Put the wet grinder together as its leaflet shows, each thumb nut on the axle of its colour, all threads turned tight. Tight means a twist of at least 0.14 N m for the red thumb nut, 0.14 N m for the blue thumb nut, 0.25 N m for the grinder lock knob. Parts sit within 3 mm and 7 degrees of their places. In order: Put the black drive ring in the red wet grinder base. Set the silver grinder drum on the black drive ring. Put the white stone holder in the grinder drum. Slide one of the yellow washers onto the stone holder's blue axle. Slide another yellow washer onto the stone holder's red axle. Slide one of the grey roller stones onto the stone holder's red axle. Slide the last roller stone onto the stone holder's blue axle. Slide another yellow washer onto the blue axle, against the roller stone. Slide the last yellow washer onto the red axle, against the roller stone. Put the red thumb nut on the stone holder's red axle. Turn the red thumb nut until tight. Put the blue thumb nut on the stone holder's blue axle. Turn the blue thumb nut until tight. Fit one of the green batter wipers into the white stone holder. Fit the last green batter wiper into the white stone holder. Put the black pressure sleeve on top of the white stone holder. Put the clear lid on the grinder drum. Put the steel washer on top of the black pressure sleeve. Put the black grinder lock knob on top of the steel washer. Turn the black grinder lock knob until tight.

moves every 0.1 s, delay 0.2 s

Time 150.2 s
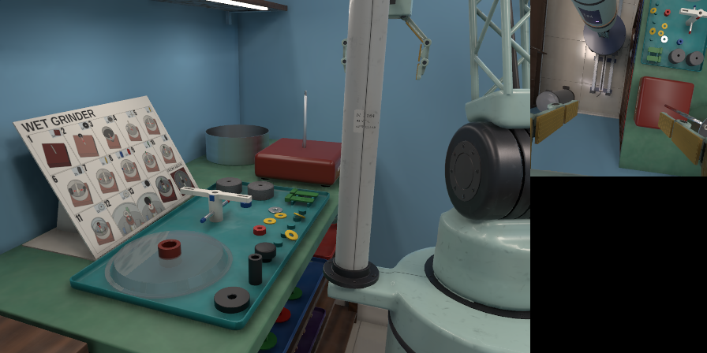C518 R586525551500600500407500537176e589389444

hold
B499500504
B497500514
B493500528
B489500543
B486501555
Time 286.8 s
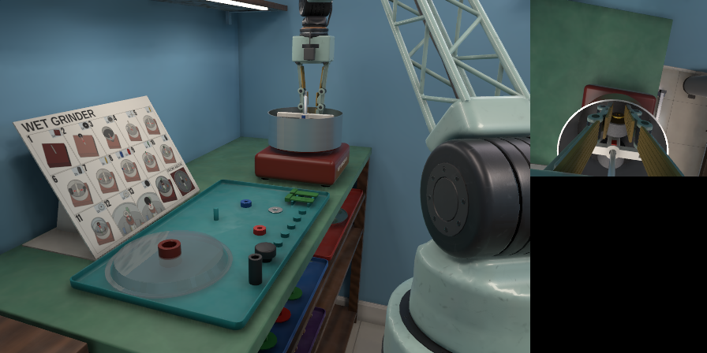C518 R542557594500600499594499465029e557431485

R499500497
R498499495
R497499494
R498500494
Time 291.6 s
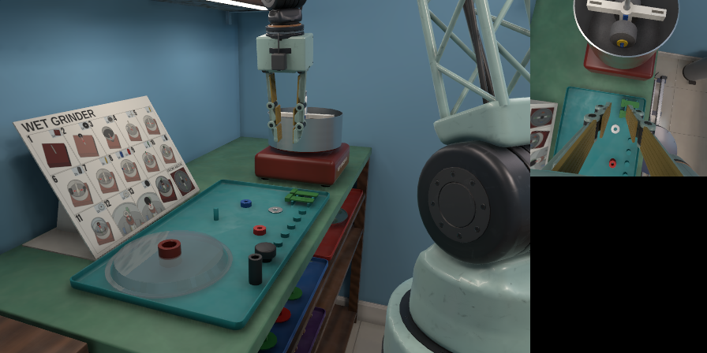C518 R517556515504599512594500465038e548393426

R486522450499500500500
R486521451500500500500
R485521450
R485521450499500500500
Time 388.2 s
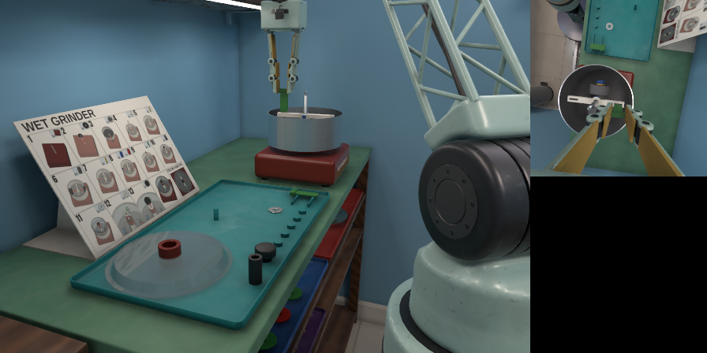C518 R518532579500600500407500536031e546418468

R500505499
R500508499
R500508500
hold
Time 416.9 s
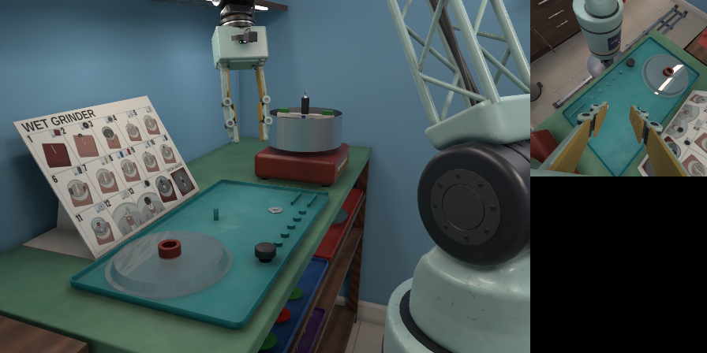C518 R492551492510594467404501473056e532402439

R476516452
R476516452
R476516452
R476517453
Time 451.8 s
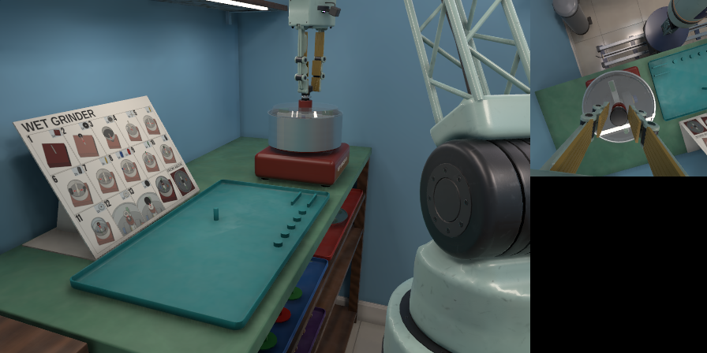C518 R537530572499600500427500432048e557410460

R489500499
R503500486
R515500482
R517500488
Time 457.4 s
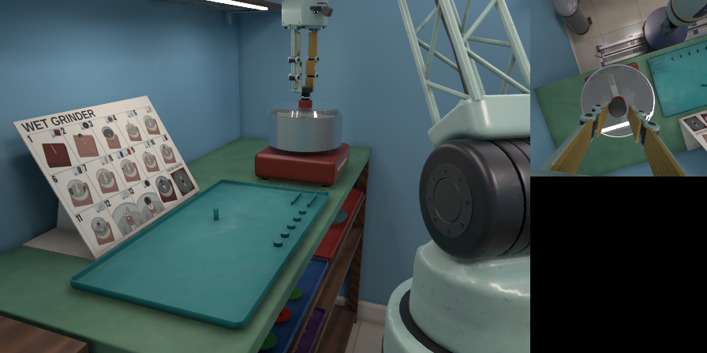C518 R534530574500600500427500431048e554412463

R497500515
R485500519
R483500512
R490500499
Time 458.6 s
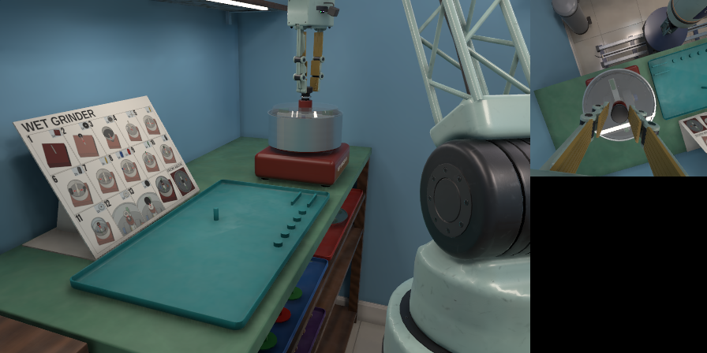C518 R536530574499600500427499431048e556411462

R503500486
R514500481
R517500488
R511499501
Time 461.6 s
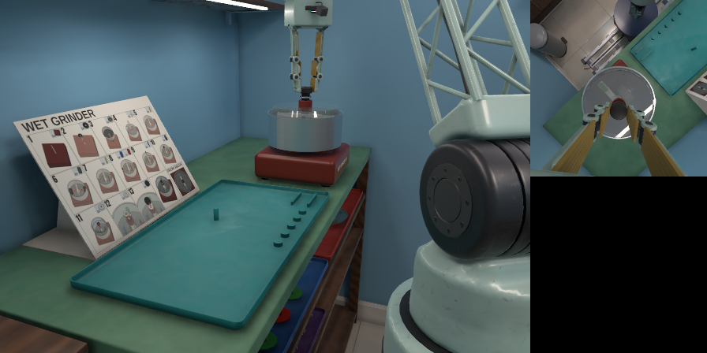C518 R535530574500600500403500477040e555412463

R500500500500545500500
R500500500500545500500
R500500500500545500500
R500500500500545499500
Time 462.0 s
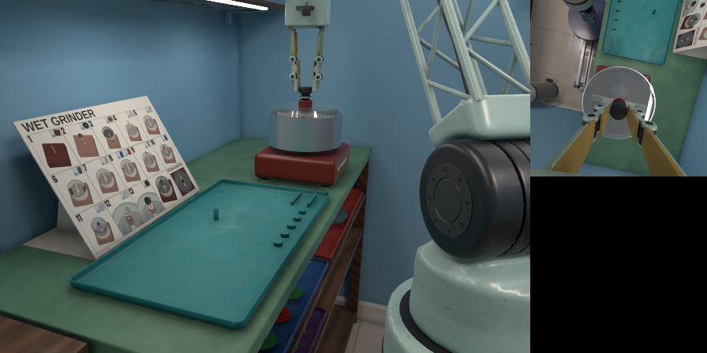C518 R535530574500600500407500538041e555412462

R500500500501544500500
R500500500501545501500
R500500500500545501500
R500500500500542500500
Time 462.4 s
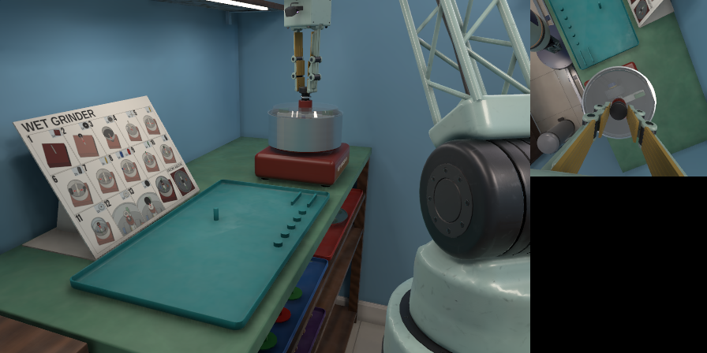C518 R535530574501600500446500584041e555412462

R500500500500533500500
R500500500501522500500
R500500500500514500500
R500500500500510500500
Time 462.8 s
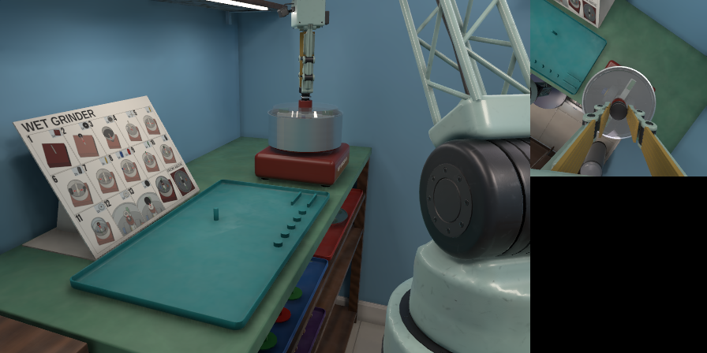C518 R535530574500600500498500600041e555412463

R500500500500506500500
hold
hold
R500500500500502500516
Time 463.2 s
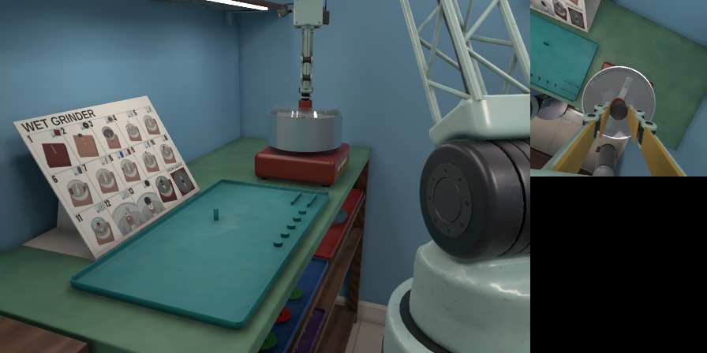C518 R535530574500600500510500600040e555412462

hold
hold
hold
hold
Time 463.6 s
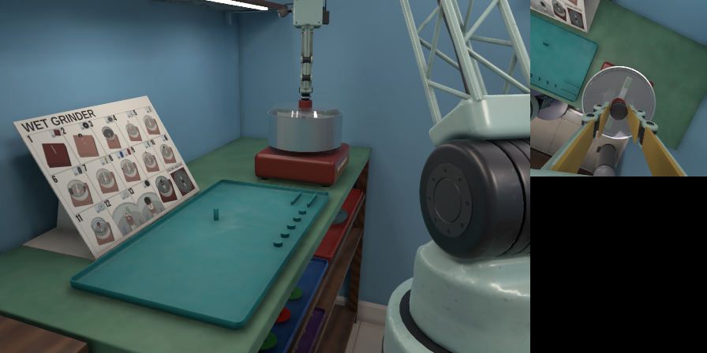C518 R535530574500600500511500599049e555412462

hold
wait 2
R500490500
R501479498
R506469491
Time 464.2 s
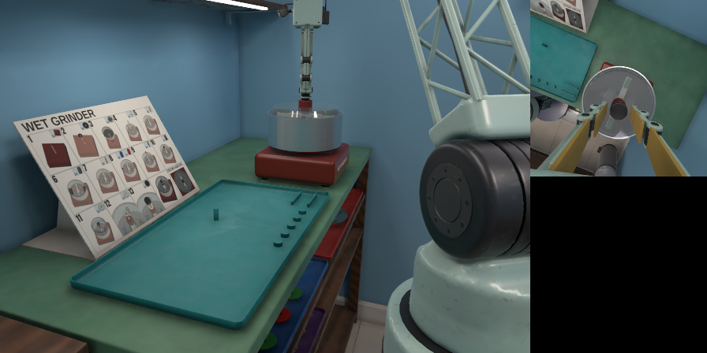C518 R535530574500600500512500599056e555412462

R510467484
R516468475
R520471468
R522475466
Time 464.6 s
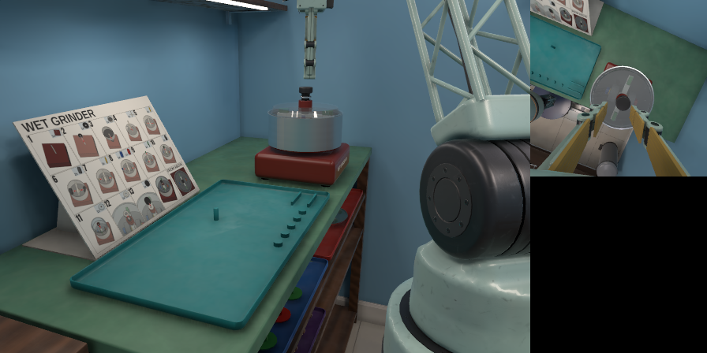C518 R538518569500600501512499599056e557408457

R521476468
R516482475
R511488482
R505495492
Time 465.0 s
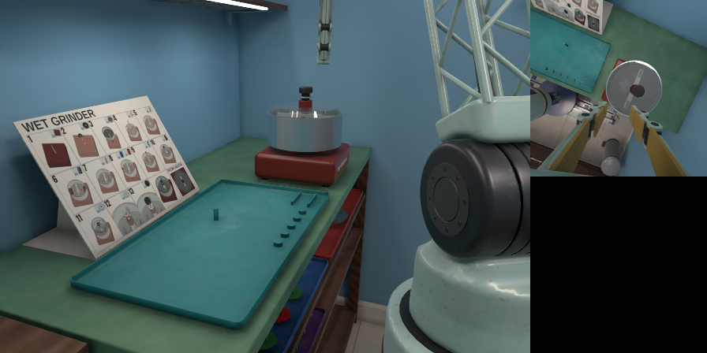C518 R546507556500600502512498599056e562399442

hold
hold
R500501500
hold
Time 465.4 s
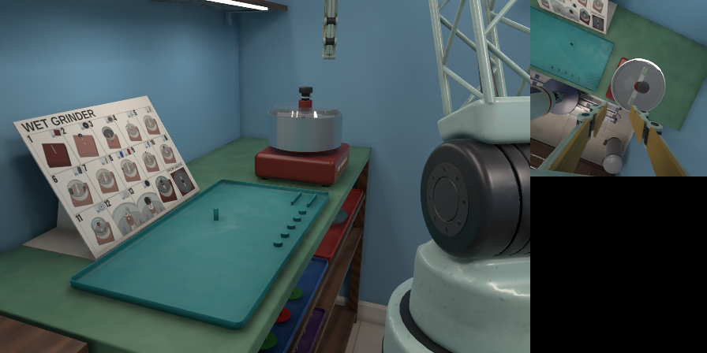C518 R548505553500600501512499599056e563396437

hold
hold
hold
hold
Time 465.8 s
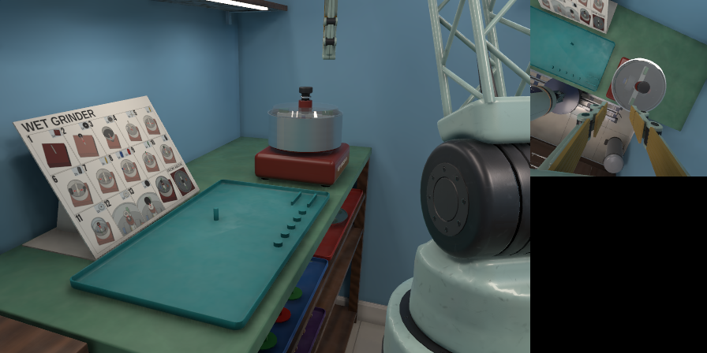C518 R548505553500600500512500599056e563397438

hold
hold
hold
hold
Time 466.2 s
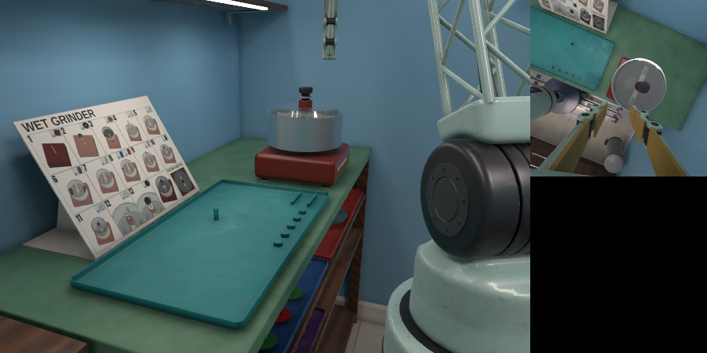C518 R548505553500600500512500599056e563397438

done
